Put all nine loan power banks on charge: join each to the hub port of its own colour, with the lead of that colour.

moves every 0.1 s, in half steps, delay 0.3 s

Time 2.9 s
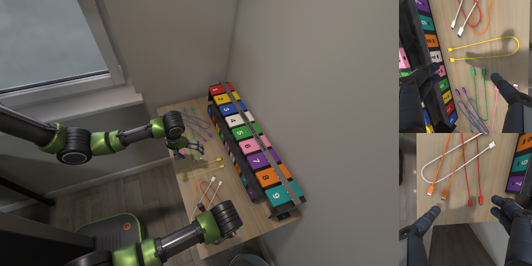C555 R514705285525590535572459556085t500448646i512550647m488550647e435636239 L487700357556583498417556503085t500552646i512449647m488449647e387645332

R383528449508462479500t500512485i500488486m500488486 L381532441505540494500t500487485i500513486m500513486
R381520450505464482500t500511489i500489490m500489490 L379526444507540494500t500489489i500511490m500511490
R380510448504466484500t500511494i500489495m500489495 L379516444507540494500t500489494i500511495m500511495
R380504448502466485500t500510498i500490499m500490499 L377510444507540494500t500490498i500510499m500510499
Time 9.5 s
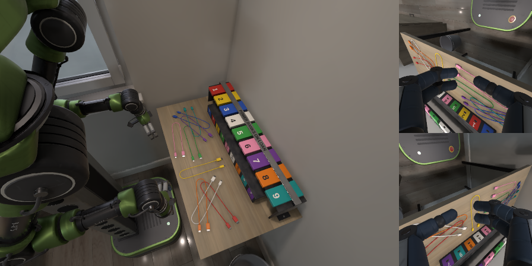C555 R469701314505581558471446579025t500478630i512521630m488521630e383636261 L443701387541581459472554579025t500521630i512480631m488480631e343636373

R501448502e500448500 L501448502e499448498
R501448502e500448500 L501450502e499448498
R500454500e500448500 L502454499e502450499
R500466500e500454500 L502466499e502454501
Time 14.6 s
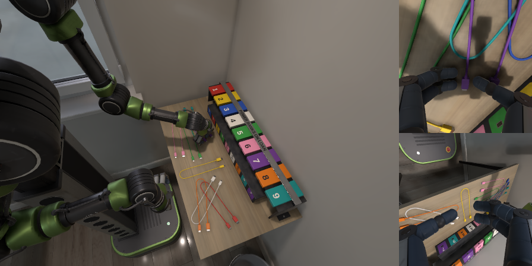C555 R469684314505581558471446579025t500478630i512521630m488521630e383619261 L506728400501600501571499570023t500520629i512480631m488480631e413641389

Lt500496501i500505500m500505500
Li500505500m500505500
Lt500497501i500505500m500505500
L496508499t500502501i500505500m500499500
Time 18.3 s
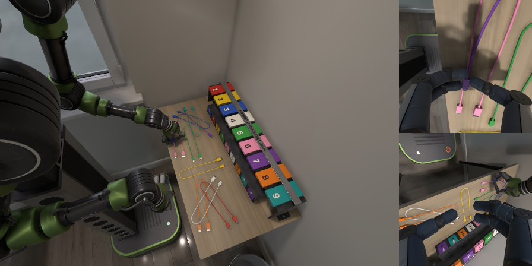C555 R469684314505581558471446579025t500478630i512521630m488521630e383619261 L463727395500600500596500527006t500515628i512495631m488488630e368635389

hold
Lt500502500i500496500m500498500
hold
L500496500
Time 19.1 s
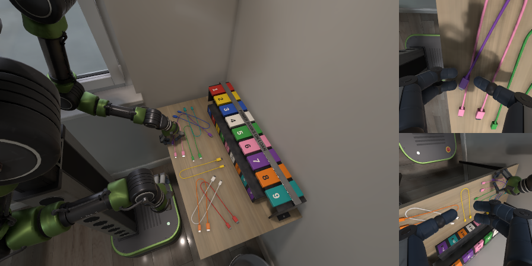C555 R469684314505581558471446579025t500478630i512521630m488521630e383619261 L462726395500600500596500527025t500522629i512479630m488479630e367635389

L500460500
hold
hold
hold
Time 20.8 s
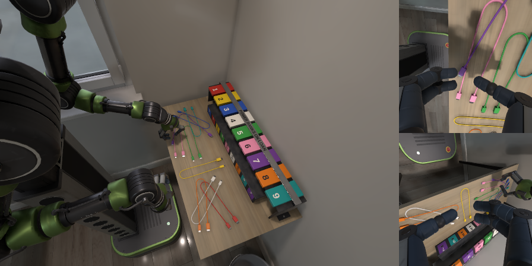C555 R469684314505581558471446579025t500478630i512521630m488521630e383619261 L463714397500600500590500543025t500522629i512479630m488479630e365634390

L512480547502428501500
L512484549501428502500
L512488549500428500500
L512492549500428500500
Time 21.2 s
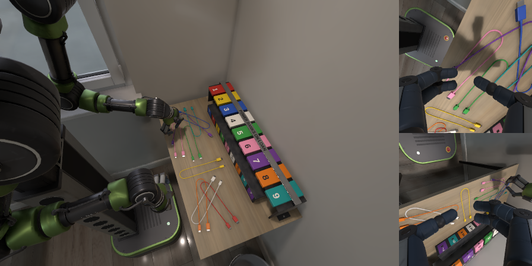C555 R469684314505581558471446579025t500478630i512521630m488521630e383619261 L465709404500600500563500578025t500522629i512479630m488479630e371636389

L512494549502428501500
L512496549502428501500
L512498549501428502500
L512498549500428500500
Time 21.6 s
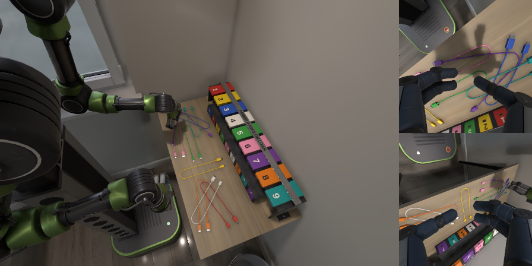C555 R469684314505581558471446579025t500478630i512521630m488521630e383619261 L467707413500600500523500597025t500522629i512479630m488479630e379639387

L513498550500428500500
L511500551502428499500
L511500551501428502500
L510500549501430502500
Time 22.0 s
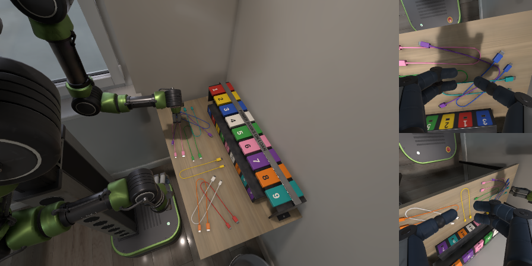C555 R469684314505581558471446579025t500478630i512521630m488521630e383619261 L469707422500600500479500598025t500522629i512479630m488479630e391641387

L512498549501430502500
L512498549502428499500
L513498550501428498500
L511500551502430493500
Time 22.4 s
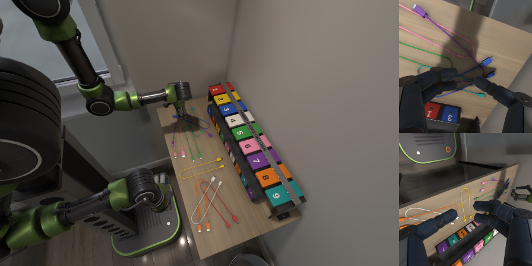C555 R469684314505581558471446579025t500478630i512521630m488521630e383619261 L471707430500600500439500579025t500522629i512479630m488479630e402641390

L509502552504432486500
L509506552507432481500
L508510550506432479500
L510512547505432480500
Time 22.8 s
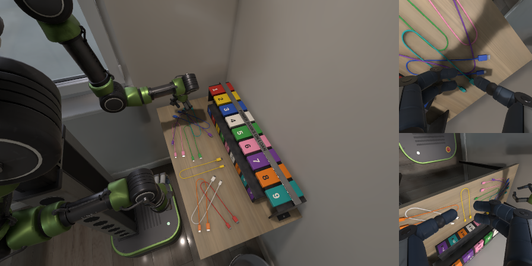C555 R469684314505581558471446579025t500478630i512521630m488521630e383619261 L474707439502600501411502546025t500522629i512479630m488479630e411641394

L508520541501432483500
L506528536498434486500
L505540526493450498500
L505546515490470509500
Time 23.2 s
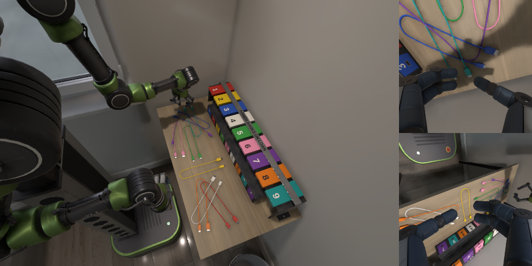C555 R469684314505581558471446579025t500478630i512521630m488521630e383619261 L476709448513599508401512506025t500522629i512479630m488479630e414640398

L502534508491486511500
hold
L498502499499500502500
hold
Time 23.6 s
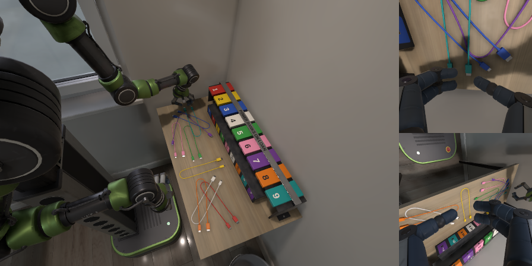C555 R469684314505581558471446579025t500478630i512521630m488521630e383619261 L477716453511599507403512477025t500522629i512479630m488479630e421638404

hold
hold
L500500500
L498508509499496502500
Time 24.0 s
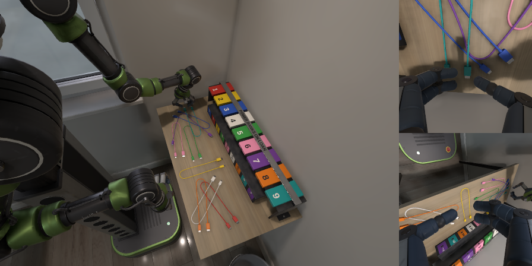C555 R469684314505581558471446579025t500478630i512521630m488521630e383619261 L477717453509599506403510476025t500522629i512479630m488479630e422638404

L493520527495492506500
L488532543493488511500
L486538550489486514500
L487538541491488511500
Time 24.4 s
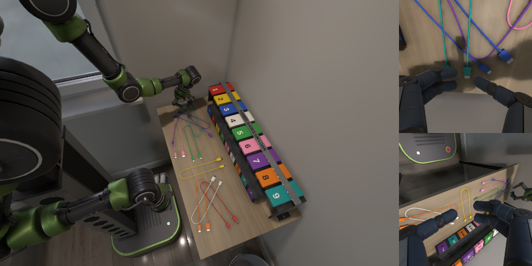C555 R469684314505581558471446579025t500478630i512521630m488521630e383619261 L476718454508600505404509475025t500522629i512479630m488479630e423637406

L490536524
L494528508
L498520501
L500510492
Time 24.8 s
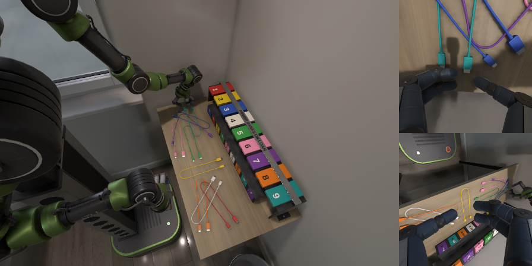C555 R469684314505581558471446579025t500478630i512521630m488521630e383619261 L474725462501600500405501468025t500522629i512479630m488479630e432632416

L505504482
L508500471
L511500466
L511500466t500501501
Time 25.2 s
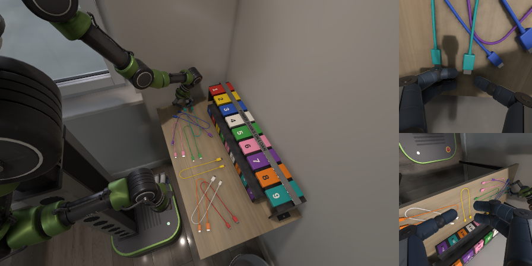C555 R469684314505581558471446579025t500478630i512521630m488521630e383619261 L474728462500600500405500467025t500521629i512479630m488479630e433631417

L509500466
L506500471
Lt500501501
L502500491
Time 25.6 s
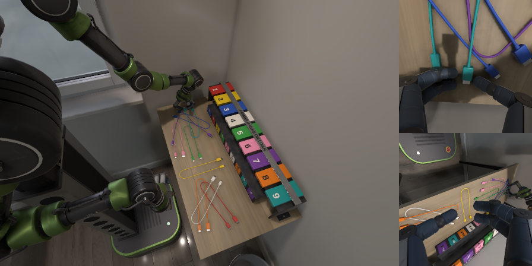C555 R469684314505581558471446579025t500478630i512521630m488521630e383619261 L476728456500600500405500467025t500521629i512479630m488479630e432633414

Lt500501501
hold
Lt500500501
hold
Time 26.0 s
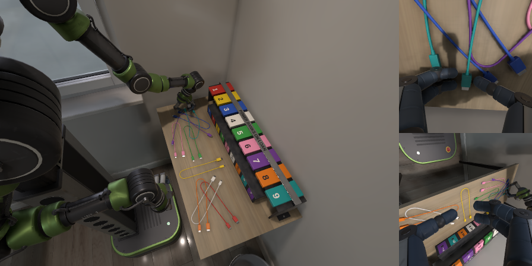C555 R469684314505581558471446579025t500478630i512521630m488521630e383619261 L477728454500600500405500467025t500522629i512479630m488479630e432633413

hold
L501500496t500501501
L502502491
L502506491t500501501
L500510494
L499512496
Lt500495500i500504500m500505500
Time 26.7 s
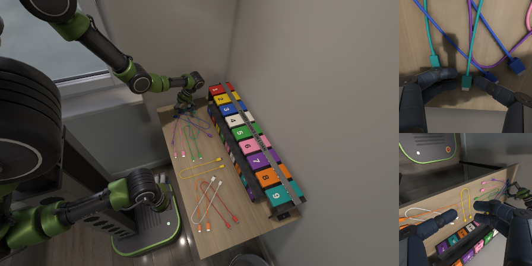C555 R469684314505581558471446579025t500478630i512521630m488521630e383619261 L477728453500600500405500467025t500522630i512479630m488479630e432633412

hold
hold
Lt500496501i500504501m500505501
Lt500496501i500504501m500505500
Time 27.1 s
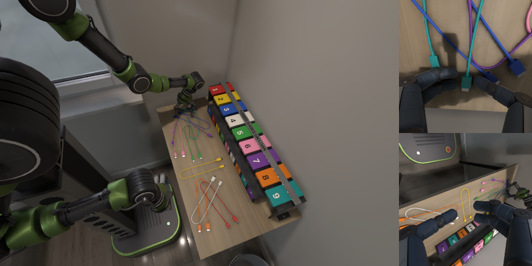C555 R469684314505581558471446579025t500478630i512521630m488521630e383619261 L477728453501600500406500467022t500520629i512480630m488481630e432633413

Lt500496501m500505500
Lt500502500i500505500m500499499
Lt500502500
Li500505500m500499499
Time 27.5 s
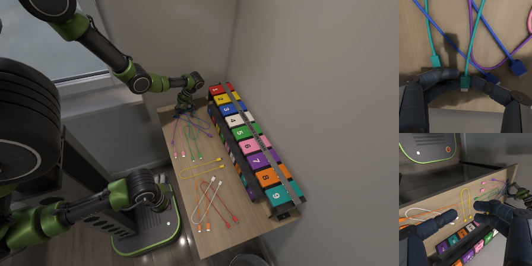C555 R469684314505581558471446579025t500478630i512521630m488521630e383619261 L478728453502600500406501467014t500515629i512482631m488486631e432633413

Li500504501
hold
Li500499501
Lt500499500i500498500m500502499
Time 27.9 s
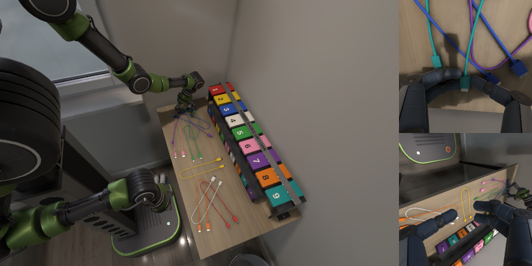C555 R469684314505581558471446579025t500478630i512521630m488521630e383619261 L478728453502600500406502467014t500516629i512486630m488484631e432633413

Lt500498500i500501499m500503499
hold
Li500502499
hold
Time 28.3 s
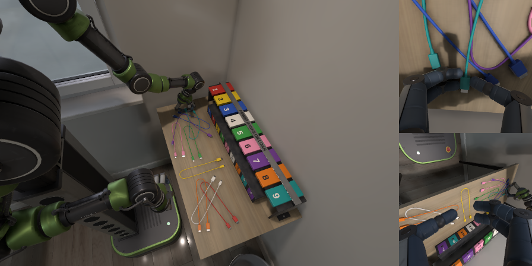C555 R469684314505581558471446579025t500478630i512521630m488521630e383619261 L477729453501600500406501467012t500515627i512487630m488485630e432633413

hold
hold
L499500496
L499492496
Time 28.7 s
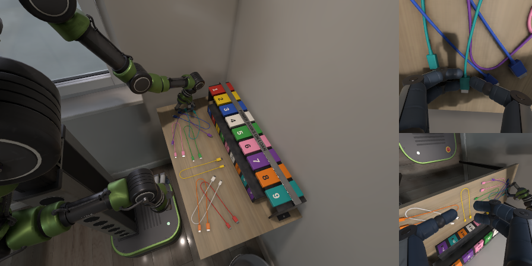C555 R469684314505581558471446579025t500478630i512521630m488521630e383619261 L477729453501600500405500467011t500514627i512487629m488485630e432633413

L499486498
L498480499t500499501
L487470491505496494500
L473460481509488487500t500499500
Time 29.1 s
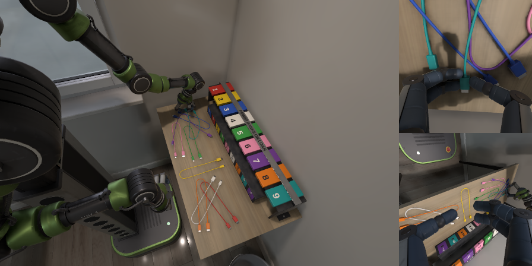C555 R469684314505581558471446579025t500478630i512521630m488521630e383619261 L477728452500600500405500467011t500515628i512488629m488485630e432634412

L457448467515476475500m500502500
L446436451520466467500t500498499i500502500
L434430432518452463500
L430430417511442467500t500497499m500503499
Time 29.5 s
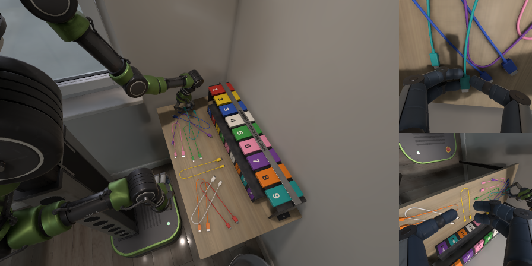C555 R469684314505581558472446579025t500478630i512521630m488521630e383619261 L475723451505600503407506464011t500515629i512488629m488486630e421638404

L434440405501434475500
L446452401491430482500t500496498m500504498
L468468397481430491500i500502499
L482478395473434500500
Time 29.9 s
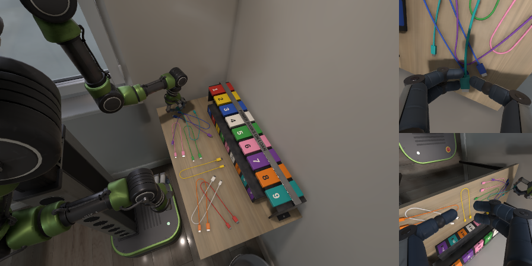C555 R469684314505581558471446579025t500478630i512521630m488521630e383619261 L464711439522596517425528440010t500514629i512489630m488486631e396641385

L477482388471444507500
L467480382472456512500
L475486374473464522500
L495494368473466529500
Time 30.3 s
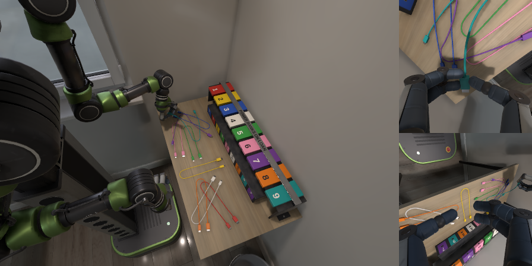C555 R469684314505581558471446579025t500478630i512521630m488521630e383619261 L459705421519597515457522413009t500514628i512489630m488486630e384639378

L515506366480458523500
L528514369487450512500
L539520372495444504500
L550524373496442501500
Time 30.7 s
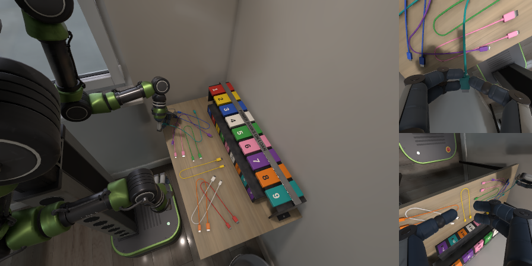C555 R469684314505581558471446579025t500478630i512521630m488521630e383619261 L455703398504600503477504403009t500514628i512489630m488486630e378638381

L559530376498440499500
L567536382497440497500
L571540387497440497500
L577544392497442497500
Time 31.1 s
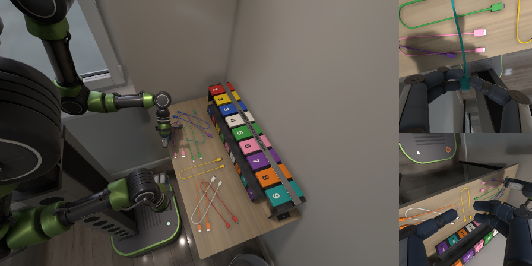C555 R469684314505581558471446579025t500478630i512521630m488521630e383619261 L462706376499600501511502401009t500514628i512489630m488486630e376638390

L578550396498442499500
L577554402499444498500
L566556414499450496500
L553556426499460496500
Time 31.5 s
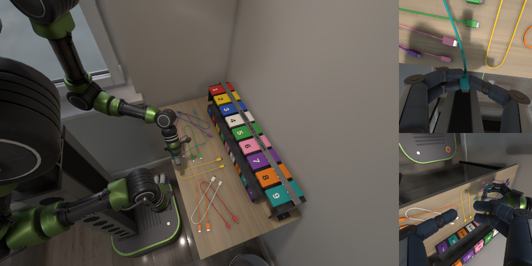C555 R469684314505581558471446579025t500478630i512521630m488521630e383619261 L474713357499600501545501411009t500514628i512489630m488486630e387640394

L536550446499474496500
L524540462m500504499
L512524478t500500499i500499500m500501499
Lt500505501i500494501m500497500
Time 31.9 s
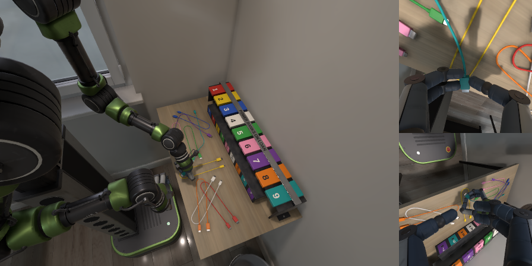C555 R469684314505581558471446579025t500478630i512521630m488521630e383619261 L485723342499600500569501427009t500514628i512489630m488486630e401641390

Lt500508501i500491501m500494500
Li500491501m500494500
hold
Li500498500
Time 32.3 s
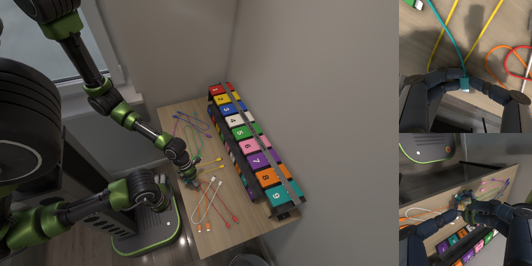C555 R469684314505581558471446579025t500478630i512521630m488521630e383619261 L488727338500600500571500430013t500516629i512486630m488485630e404641388

hold
L500496500
L499480502
L497460503
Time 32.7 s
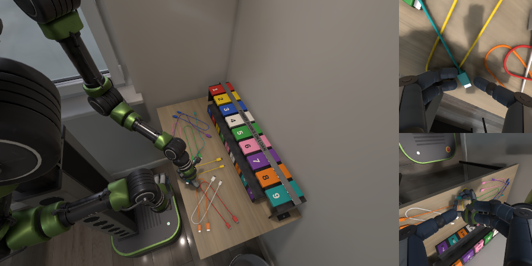C555 R469684314505581558471446579025t500478630i512521630m488521630e383619261 L488727338500600500571500430025t500521629i512479631m488480631e404641388

L497446505
L497444505
L499460502
hold
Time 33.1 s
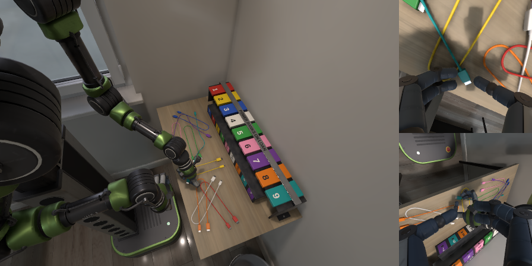C555 R469684314505581558471446579025t500478630i512521630m488521630e383619261 L488723338501600500571500430025t500522629i512479631m488479631e402641390

hold
hold
L495476524498512501500t500504500i500496500m500496500
L486452550498524499500t500513502i500488502m500488502
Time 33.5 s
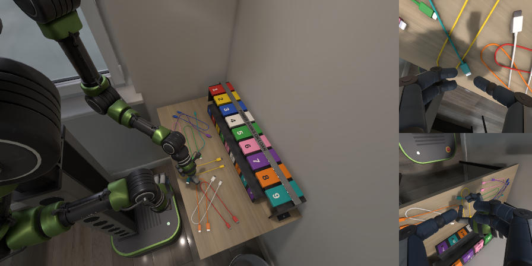C555 R469684314505581558471446579025t500478630i512521630m488521630e383619261 L487717339501600500571500430025t500522629i512479631m488479631e400641390

L477444584498534499500t500520513i500479513m500480513
L472452604498540499500t500516514i500483514m500483514
L469470620498542499500t500510511m500489511
L468482624497544497500t500506506i500494505m500494505
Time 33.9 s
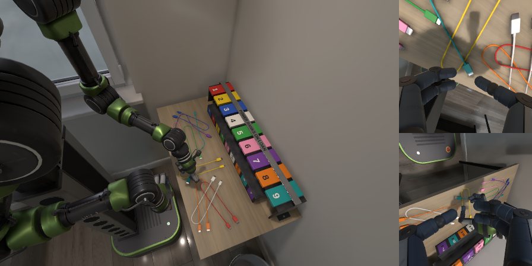C555 R469684314505581558471446579025t500478630i512521630m488521630e383619261 L486712344501600499565499424038t500528631i512473632m488473632e395641392

L468494626498544499500t500504503m500497503
L468498626498544499500
L469500628498544499500
L469502628498544501500
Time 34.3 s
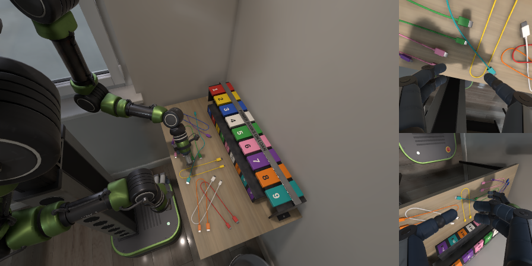C555 R469684314505581558471446579025t500478630i512521630m488521630e383619261 L481707364502600497543496410069t500543644i512457646m488457645e387640391

L469502630498544501500
L468502630498544501500
L468502630501540498500
L467500629507536494500
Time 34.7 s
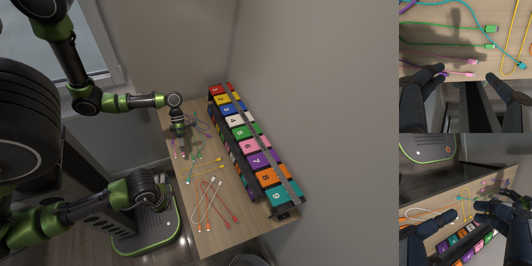C555 R469684314505581558471446579025t500478630i512521630m488521630e383619261 L475706387502600494518494402073t500545645i512455646m488456647e389641386

L465502629515530487500
L464506625523526481500
L466518618528526483500
L469532607528530490500
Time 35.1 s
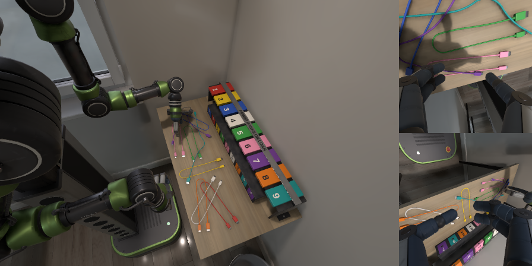C555 R469684314505581558471446579025t500478630i512521630m488521630e383619261 L470707409504600493494494400073t500545645i512455646m488456647e396641386

L480552579517530501500
L489564549503524510500
L497564524492518517500
L501554510487514519500
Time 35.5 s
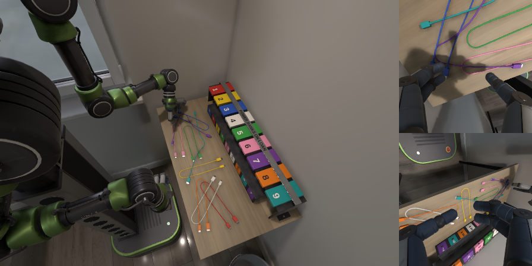C555 R469684314505581558471446579025t500478630i512521630m488521630e383619261 L464710429514599506477509403073t500545645i512455646m488456647e398641386

L501538504488508516500
L501524502493504511500
L502510508497502505500
L506504515
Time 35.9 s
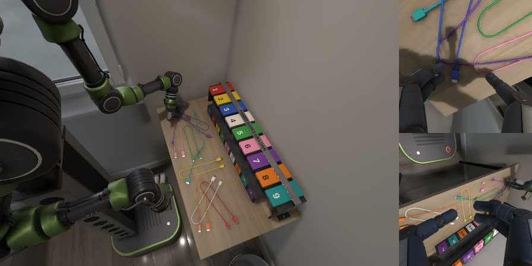C555 R469684314505581558471446579025t500478630i512521630m488521630e383619261 L463721434506600500466502406073t500545645i512455646m488456647e406641394

L509500522
L509500524
L509498524
L509498522t500496495i500505494m500504494
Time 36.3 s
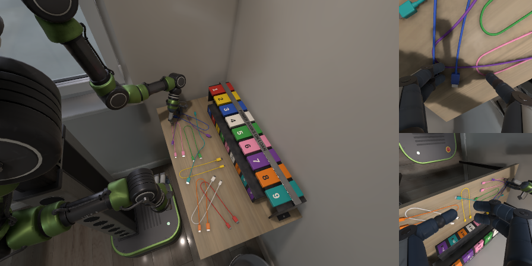C555 R469684314505581558471446579025t500478630i512521630m488521630e383619261 L464723435503600497465498407072t500545645i512455646m488456647e410641398

L505494515502500499500t500488484i500513484m500512484
L500490506504500499500i500512485
L496486499506500498500t500489489i500511490m500510489
L493486496508500498500t500489496i500510497m500510496
